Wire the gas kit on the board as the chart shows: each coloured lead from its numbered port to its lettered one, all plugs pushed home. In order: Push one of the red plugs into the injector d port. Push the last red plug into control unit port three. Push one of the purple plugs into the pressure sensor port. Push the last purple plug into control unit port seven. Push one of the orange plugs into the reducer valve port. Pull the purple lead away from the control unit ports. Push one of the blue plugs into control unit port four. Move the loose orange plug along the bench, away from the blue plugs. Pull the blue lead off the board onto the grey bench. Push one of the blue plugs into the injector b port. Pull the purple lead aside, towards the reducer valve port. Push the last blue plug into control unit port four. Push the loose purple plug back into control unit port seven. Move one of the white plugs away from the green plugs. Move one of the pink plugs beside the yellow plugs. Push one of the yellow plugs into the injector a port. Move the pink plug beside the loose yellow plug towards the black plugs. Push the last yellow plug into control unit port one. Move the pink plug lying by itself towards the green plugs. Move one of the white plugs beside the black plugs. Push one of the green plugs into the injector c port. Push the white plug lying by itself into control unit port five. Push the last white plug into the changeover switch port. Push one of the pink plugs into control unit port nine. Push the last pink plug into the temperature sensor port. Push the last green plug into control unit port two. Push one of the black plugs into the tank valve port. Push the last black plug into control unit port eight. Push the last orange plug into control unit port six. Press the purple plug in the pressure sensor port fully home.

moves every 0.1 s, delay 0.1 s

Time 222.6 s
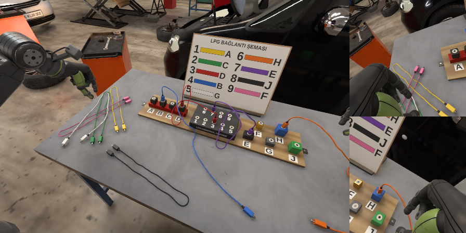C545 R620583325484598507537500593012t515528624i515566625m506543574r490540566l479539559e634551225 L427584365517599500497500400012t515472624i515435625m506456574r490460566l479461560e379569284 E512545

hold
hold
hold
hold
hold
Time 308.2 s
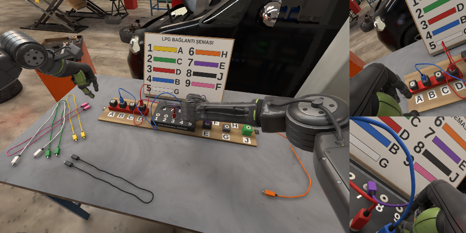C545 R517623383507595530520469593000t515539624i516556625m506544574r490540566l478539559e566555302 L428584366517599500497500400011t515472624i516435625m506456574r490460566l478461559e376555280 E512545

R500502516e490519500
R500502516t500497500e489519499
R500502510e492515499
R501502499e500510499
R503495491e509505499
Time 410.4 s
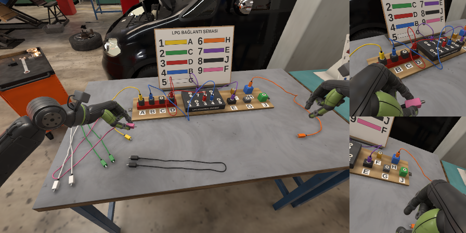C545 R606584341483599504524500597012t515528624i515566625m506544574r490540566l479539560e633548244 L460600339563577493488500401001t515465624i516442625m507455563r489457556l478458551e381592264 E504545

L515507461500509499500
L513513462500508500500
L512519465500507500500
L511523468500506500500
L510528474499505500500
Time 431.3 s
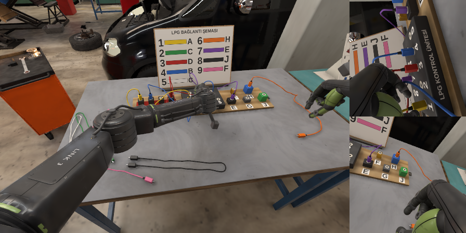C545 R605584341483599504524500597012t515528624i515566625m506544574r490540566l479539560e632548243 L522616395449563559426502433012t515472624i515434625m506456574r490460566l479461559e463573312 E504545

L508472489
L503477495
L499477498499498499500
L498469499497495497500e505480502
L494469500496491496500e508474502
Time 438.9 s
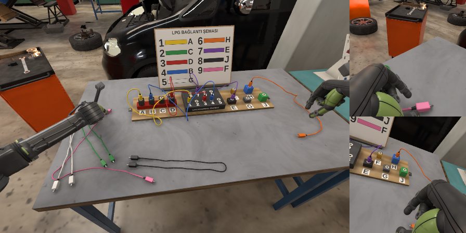C545 R606584341483599504524500597012t515528624i515566625m506544574r490540566l479539560e633548244 L415627387521577560594500466012t515472624i515434625m506456574r490460566l479461559e389585284 E504545

L501506505
L504507505
L503508506
L503508506
L502507505
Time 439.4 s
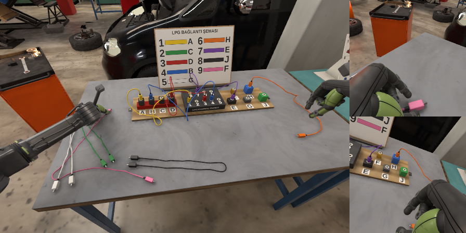C545 R606584341483599504524500597012t515528624i515566625m506544574r490540566l479539560e633548244 L416631391527577558590500457012t515472624i515434625m506456574r490460566l479461559e390586285 E504545

L501505503
L501503501
hold
hold
Lt499495500i500504500
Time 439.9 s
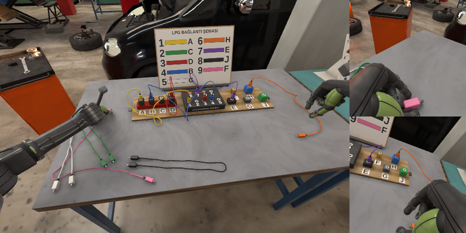C545 R606584341483599504524500597012t515528624i515566625m506544574r490540566l479539560e633548244 L417634393527577558590500457012t515472624i515434625m506456574r490460566l479461559e392587286 E504545

hold
Li500504500
Lt500494499i501504500
Lt500494499i501504500
Li500504500
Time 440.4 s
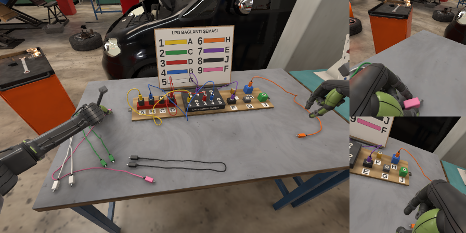C545 R606584341483599504524500597012t515528624i515566625m506544574r490540566l479539560e632548244 L417634393527577558590500457004t516467625i516439625m506456574r490460566l479461559e392587286 E504545

Li500504499
Lt500485494i502515494m500500497r500500498l500500498
Lt502479491i504521491r500500497
Lt500486495i502512495m500500497l501500497
Li502512496m500500497r500500497
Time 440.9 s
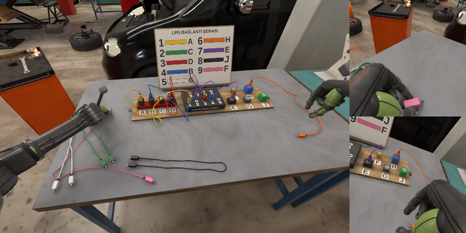C545 R606584341483599504524500597012t515528624i515566625m506544574r490540566l479539560e633548244 L417634393527577558590500457001t516465624i516442625m506456572r490460564l479461558e392587286 E504545

Lm500500497r500500497l501500498
Lm500500497l500500498
Lt501487496m500500497r500500497l500500498
hold
L500498499500501500500m500500497r500499497l500499498
L502495498500504500500
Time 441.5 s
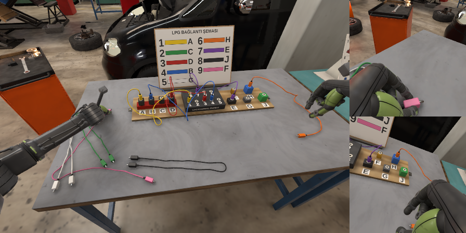C545 R606584341483599504524500597012t515528624i515566625m506544574r490540566l479539560e633548244 L417634393527577558590500457001t516465624i516441625m507456567r491460559l479461554e392587286 E504545

L504491497501507500500i502513495m500500497l500499498
L507490495501510500500m500500497r499499499
L509492493500513500500
L510494490499515500500e488489493
L511495489500516499500m500499499r500499499l500499499e487488492
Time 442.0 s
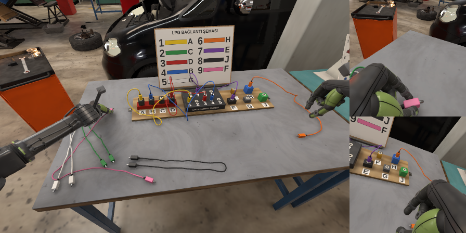C545 R606584341483599504524500597012t515528624i515566625m506544574r490540566l479539560e633548244 L421630390537577552581501442002t516465624i516441625m507456563r490459557l479459552e388585283 E504545

L512496489500517499500t501485495i502514495
L512497488500517500500m500499500r500499499
L512497488500517500500t501487496i502513496r500499499
L512498489499517500500
L512497489499518500500
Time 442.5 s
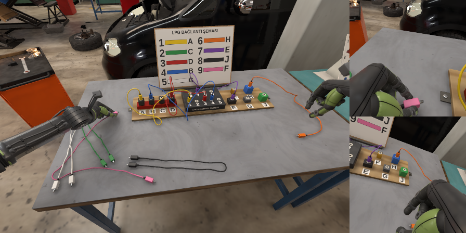C545 R606584341483599504524500597012t515528624i515566625m506544574r490540566l479539560e633548244 L428629384551577538559500419002t515465624i516441625m507455563r490458556l478458551e383579279 E504545

L511497488500518500500t502486495i503515494
L511498486500517499500t502482494i503518493
L510498485500517499500t501487496i502513495
L508499484500517500500t502484495i503516494
L506499484500517500500t501485495i502514495
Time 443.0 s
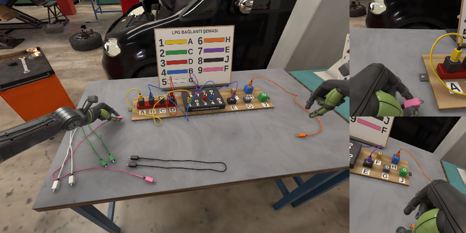C545 R606584341484599504524500597012t515528624i515566625m506544574r490540566l479539560e633548244 L435628377561577519530500405002t516465624i516441625m507455563r490457556l478458551e379573278 E504545

L506500483499517500500t502482493i503517493
L506500483500517500500t502485495i502514494
L507499483500518500500t501487496i502513495
L507498483500518500500
L506498483500516500500t502487496e500503498
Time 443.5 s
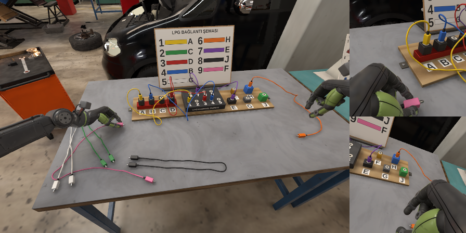C545 R606584341484599504524500597012t515528624i515566625m506544574r490540566l479539560e633548244 L438629367564577499499500400002t515465624i516441625m507455563r490457556l478458551e378571276 E504545

L503498484500514500500
L501498488500512499500
L500501490500509499500
L500506494500505500500
L499511497
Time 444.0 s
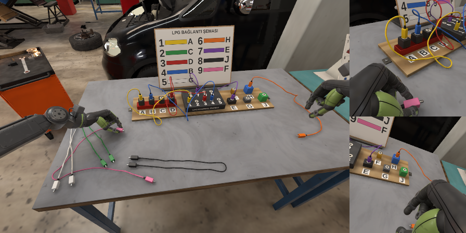C545 R606584341484599504524500597012t515528624i515566625m506544574r490540566l479539560e633548244 L439629360562577486477500403002t516465624i516441625m507455563r490457556l478458551e378573275 E504545

L500510499
L500506499
L500502499
hold
hold
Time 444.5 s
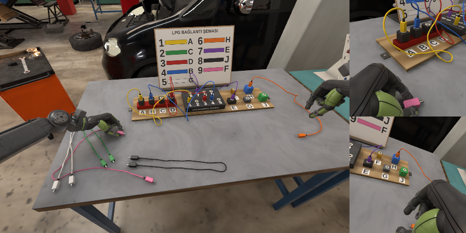C545 R606584341484599504524500597012t515528624i515566625m506544574r490540566l479539560e633548244 L439633360562577485476500403002t516465624i516441625m507455563r490457556l478458551e379575275 E504545

Lt501490497i502510497
Lt500497499i500503499
Lt500501500i500499500
Lt500503500i499497500
Lt500505500i500495500
Lt500507500i500494500m500502503r500500503l500501504
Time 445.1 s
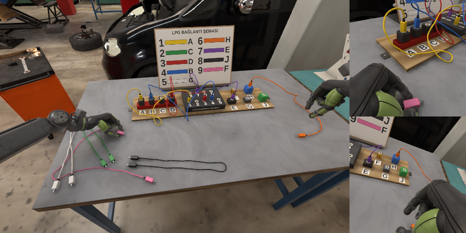C545 R606584341484599504524500597012t515528624i515566625m506544574r490540566l479539560e633548244 L439633360562577485476500403006t515467624i515438625m507455563r490457556l478458551e379575275 E504545

Lt500505500i500496500m500501503r500501503l500501503
Lm500501507r500502507l501502506
Lm500500504r500501504l500500503
Ll500500503
Lm500501504r500500502l500500502
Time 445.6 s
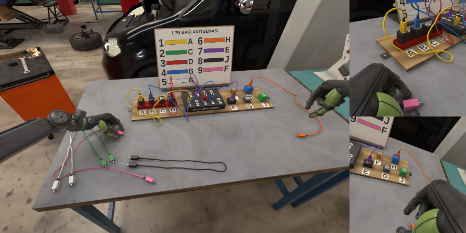C545 R606584341484599504524500597012t515528624i515566625m506544574r490540566l479539560e633548244 L439633360562577485476500403013t515473624i515434625m507456569r490459562l478460557e379575275 E504545

hold
Lr500500502
L500498499m499499503r500501503l501501502
L499492499t500495499i500505499m499499501r500501501l501501501
L498485500t499500500i499500500m500499502r500501502
L497474500t500495499i500505499m500499500r499500500
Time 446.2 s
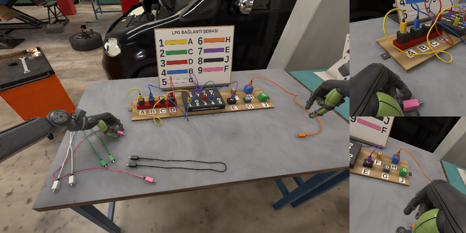C545 R606584341484599504524500597012t515528624i515566625m506544574r490540566l479539560e633548244 L439632360562577485476500403012t515472624i515434625m506457574r490460565l479461559e378575275 E504545

L496465500t500501501i500499501m500500501r500500501
L494460499500504500500
L492462497500509500500
L486467490499514500500t500501500e498488501
L479474482499517500500
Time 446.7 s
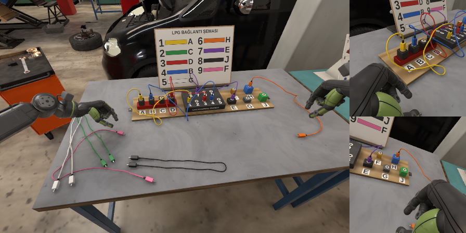C545 R606584341484599504524500597012t515528624i515566625m506544574r490540566l479539560e633548244 L436615360561577481470500404011t515471625i515435626m506457574r490460566l479461559e376569274 E504545

L475486475500519499500
L472497470500520499500
L472503468499520500500
L472504468499520500500
L472505468500520500500
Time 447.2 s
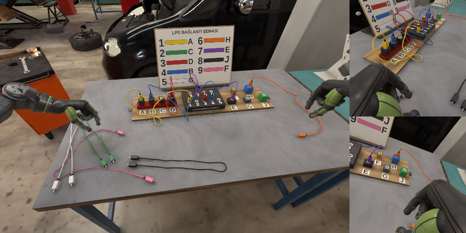C545 R606584341484599504524500597012t515528624i515566625m506544574r490540566l479539560e633548244 L423608346551577461440500420011t515472624i515435626m506457574r490460566l479461559e375566272 E504545

L472506468500519500500
L472505468499519500500
L472505468499520500500
L473505468499520500500
L475506469499520500500
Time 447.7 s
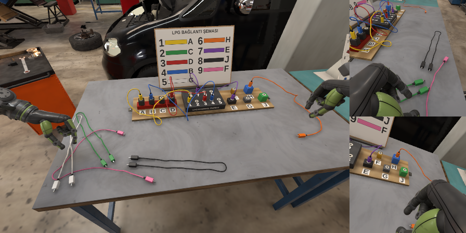C545 R606584341484599504524500597012t515528624i515566625m506544574r490540566l479539560e633548244 L407611328534577446415500447011t515472624i515435626m506457574r490460566l479461559e374566270 E504545

L480509474499520501500
L486513480499519501500
L494521487499516500500e507506511
L499526493500511500500
L501522496500506501500
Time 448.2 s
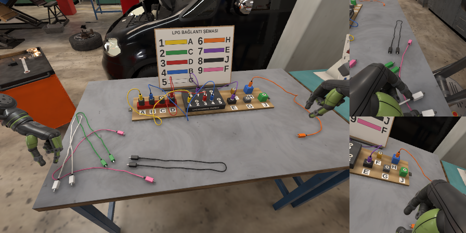C545 R606584342484599504524500597012t515528624i515566625m506544574r490540566l479539560e633548244 L397618316514576437402500478011t515472624i515435626m506457574r490460566l479461559e375568273 E504545

L500515497
L500507498
hold
hold
L500499499
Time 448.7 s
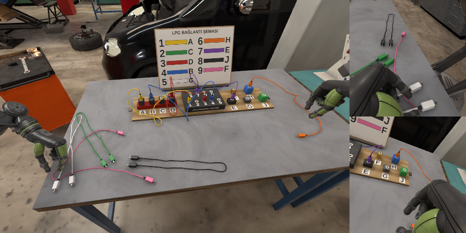C545 R606584341484599504524500597012t515528624i515566625m506544574r490540566l479539560e633548244 L397626315510576436401499483011t515472624i515435626m506457574r490460566l479461559e377571274 E504545

L500500498
L501503493
L502506488
L503508486
L503508486
L502508488
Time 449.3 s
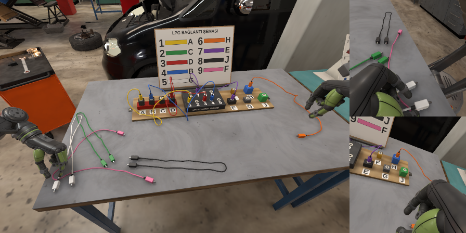C545 R606584341484599504524500597012t515528624i515566625m506544574r490540566l479539560e633548244 L397629310510576436401499483011t515472624i515435626m506457574r490460566l479461559e375570271 E504545

L501508491
L501508492
L502507493
L501505494
L500503496
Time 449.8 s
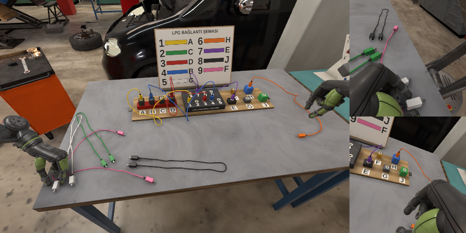C545 R606584342484599504524500597012t515528624i515566625m506544574r490540566l479539560e633548244 L398634306510576436401499483011t515472624i515435626m506457574r490460566l479461559e374571267 E504545

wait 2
Li499500499
Lt500495500i500506500
hold
Lt500495500
Lt500495500i501508499
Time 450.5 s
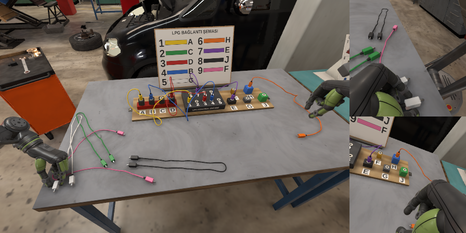C545 R606584342484599504524500597012t515528624i515566625m506544574r490540566l479539560e633548244 L398634306510576436401499483007t515469624i515437626m506457574r490460566l479461559e373571267 E504545

Lt500496500i501508499
Lt500499500i501504499
L500500498t501489496i502514495m500500498r500500498l500500499
Lt502477490i504524489m500500497r500500497l500500498
Lt504469485i506530484m500500497l501500497
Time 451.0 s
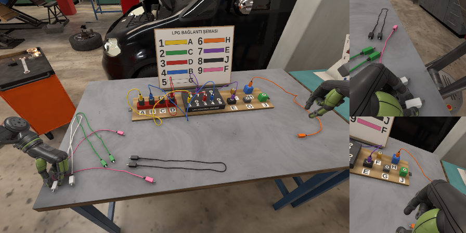C545 R606584342484599504524500597012t515528624i515566625m506544574r490540566l479539560e633548244 L398634306510576436401499483002t515466625i516441626m506457574r490460566l479461559e373571267 E504545

Lt502477491i504523490m500500497r500500497
Lt501486495i502514494m500500497r500500497l501499497
Lt501485495i502515495m500500497
Lt501486495i502513495m500500497r500500497l500500498
Li502514495m500500497r500500497l500500498
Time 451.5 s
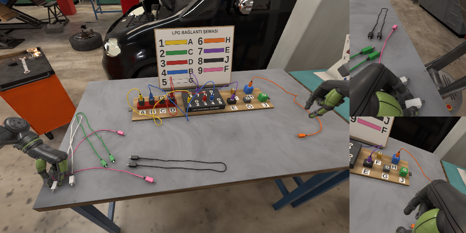C545 R606584342484599504524500597012t515528624i515566625m506544574r490540566l479539560e633548244 L398634305510576436401499483001t515465624i516442626m506456569r491460561l480460555e373571267 E504545

Lt502483494i503517493m500500497l500500498
L501494499501499500500t501486496i502514495m500500497r499499498l500499498
L503485499501498500500m500500497r499499498
L506475501500497500500l500499499
L511469503500495499500t502486495m500499498r500499499l500499499
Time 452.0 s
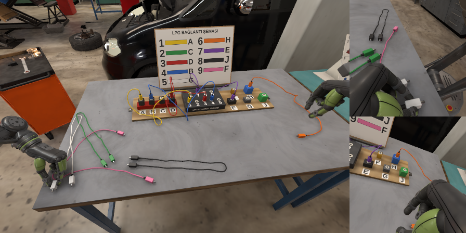C545 R606584341484599504524500597012t515528624i515566625m506544574r490540566l479539560e633548244 L399632305511577437402499482002t515466624i516442626m506456565r490460558l479460552e373569265 E504545

L516466506500492499500
L521464509500489500500
L527465513500487500500r500498499l500499499
L531470516500485500500t502484495i503515494
L534477519500484500500t502486496i503514495
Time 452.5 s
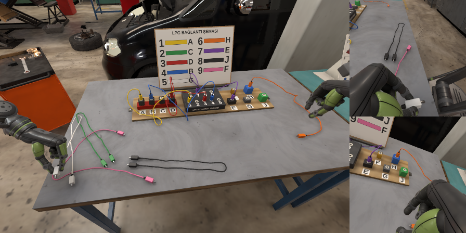C545 R606584342484599504524500597012t515528624i515566625m506544574r490540566l479539560e633548244 L409614310521577440406499466002t515466624i516442626m506455563r490459557l478459551e370563261 E504545

L536485521500484500500t502483494i503517493
L538493523501483499500t503480493i503520492
L539498524501483499500t503477491i503522490e502501506
L539503524501483500500t503474489i504525488e503501509
L538508523501484500500t504472487i504528486
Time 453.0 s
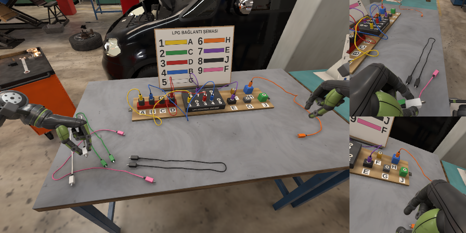C545 R606584342484599504524500597012t515528624i515566625m506544574r490540566l479539560e633548244 L430607323539577449420499439002t515465624i518442626m506455563r490457556l478458550e370563263 E504545

L534516521501485500500t505471487i504529485
L529525519500486500500
L524530517500488500500
L518532515501490500500
L511531513501493500500
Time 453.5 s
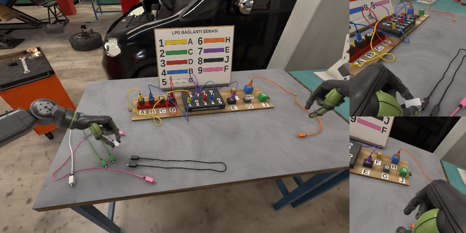C545 R606584341484599504524500597012t515528624i515566625m506544574r490540566l479539560e633548244 L448617335551576460439499421001t515465624i516442625m506455563r490457556l478458550e374568270 E504545

L506528511501495500500
L502523507
L500519502t504478491i504522491
L500513500t503486495i503514495m500499499r499499499
L500508500i502513495
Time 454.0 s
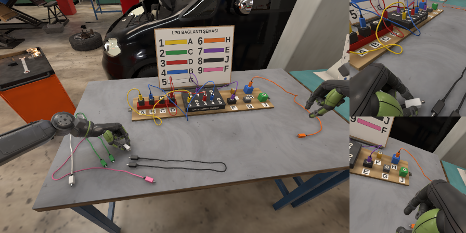C545 R606584341484599504524500597012t515528624i515566625m506544574r490540566l479539560e633548244 L451631340554577465445500416001t515465624i516442625m506455563r490457556l478458550e377575273 E504545

L499504499t502487496
hold
hold
L500499499
hold
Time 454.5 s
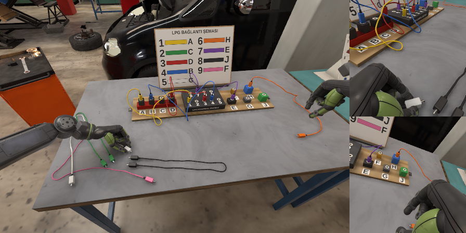C545 R606584341484599504524500597012t515528624i515566625m506544574r490540566l479539560e633548244 L451633340554577465446500416003t516465624i516442626m506454562r489456555l478458550e378576273 E504545

Lt501493498i501507498
Lt500500499i500501500
Lt500502500i500498500
Lt500504500i500496500
Lt500506500i499493499m500501503r500501502l500501501
Lr501503504l501502505
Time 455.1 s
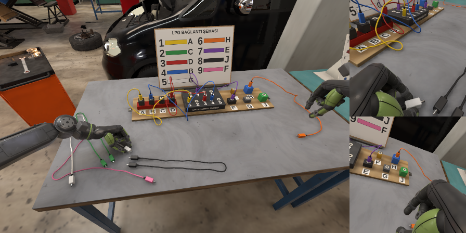C545 R606584341484599504524500597012t515528624i515566625m506544574r490540566l479539560e633548244 L451633340554577465445500416006t516468624i516440626m506454562r489456555l478458550e378576273 E504545

Lt499502500i499497500m500501505r500502504l500502504
Lm500501507r500501507l501502506
Lm500501504r500501505
Li500501500m500500502r500501504l501501504
Lm500500502r500500502
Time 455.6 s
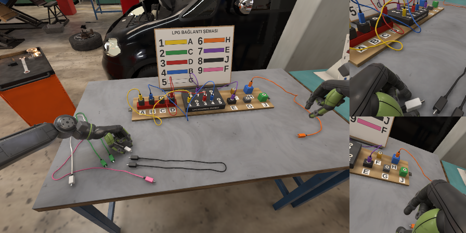C545 R606584341484599504524500597012t515528624i515566625m506544574r490540566l479539560e633548244 L451633340554577465445500416012t515472624i515434626m507456570r490459563l479461557e378576273 E504545

Lr500500502
Ll500500501
L499495500m500500502
L499489500m500500502
L498479500
L497469501m499500502
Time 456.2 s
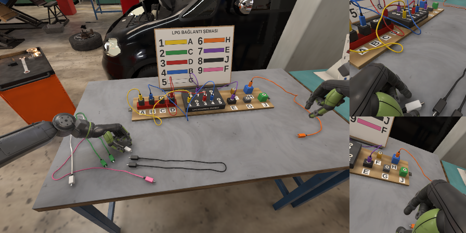C545 R606584341484599504524500597012t515528624i515566625m506544574r490540566l479539560e633548244 L451630340554577465445500416012t515472624i515434626m507457573r490460566l479461560e378575273 E504545

L495463502e495483500
L493461501500502500500
L485466498500504500500
L472474493499506500500
L461487489499507499500
